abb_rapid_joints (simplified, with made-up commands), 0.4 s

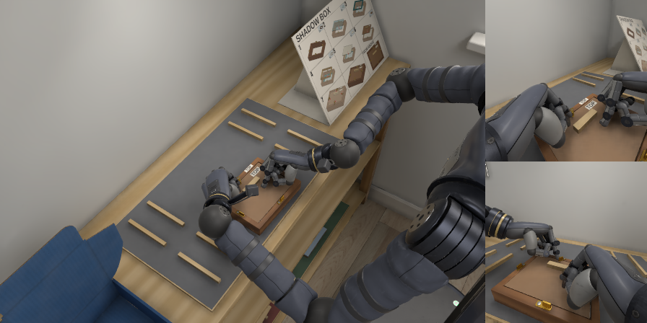R joints 56 19 -89 110 -7 -64 115, 499 116 849, 30 58 -76, 94 -4 34, 0, tips 21 44 80, 17 47 124, 6 43 74, -10 40 66, -22 39 60. L joints 20 22 -2 94 72 -71 -13, 561 160 851, -2 -62 -78, -86 41 -31, 0, tips 21 -44 80, 17 -50 125, 6 -44 75, -9 -41 66, -22 -38 60. Torso joints 637. Camera 93 712 1789, 41 -51 -76, -81 -59 -4
T_ROB_R: MoveAbsJ [55.8,19.3,-89.5,109.9,-7.2,-64.5,114.5], v10, fine, tool0;
T_ROB_R: g_MoveTo 0.0;
T_ROB_R: Set_thumb [21.0,44.0,80.4];
T_ROB_R: Set_index [17.4,47.2,124.2];
T_ROB_R: Set_middle [6.1,43.5,74.5];
T_ROB_R: Set_ring [-9.7,39.7,66.1];
T_ROB_R: Set_little [-22.3,38.8,59.5];
T_ROB_L: MoveAbsJ [20.1,21.9,-2.3,94.3,72.2,-70.5,-13.1], v10, fine, tool0;
T_ROB_L: g_MoveTo 0.0;
T_ROB_L: Set_thumb [21.1,-44.1,80.5];
T_ROB_L: Set_index [16.9,-50.0,125.2];
T_ROB_L: Set_middle [6.3,-43.8,74.6];
T_ROB_L: Set_ring [-9.5,-40.5,66.4];
T_ROB_L: Set_little [-22.2,-38.4,59.6];
Set_torso [637.1];

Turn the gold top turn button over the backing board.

T_ROB_R: MoveAbsJ [55.1,18.9,-90.2,107.8,-6.3,-63.7,114.5], v40, fine, tool0;
T_ROB_R: Set_thumb [20.9,44.3,80.4];
T_ROB_R: Set_index [15.4,49.2,124.2];
T_ROB_R: Set_middle [6.0,43.5,74.5];
T_ROB_R: Set_ring [-9.9,39.9,66.5];
T_ROB_R: Set_little [-21.8,38.8,59.5];
T_ROB_L: MoveAbsJ [11.1,17.3,-1.8,108.3,51.6,-61.8,6.3], v150, fine, tool0;
T_ROB_L: Set_thumb [21.6,-44.8,80.8];
T_ROB_L: Set_index [17.8,-45.3,124.3];
T_ROB_L: Set_middle [6.5,-43.6,74.9];
T_ROB_L: Set_ring [-9.5,-40.5,66.3];
T_ROB_L: Set_little [-22.1,-38.5,60.0];
Set_torso [636.0];
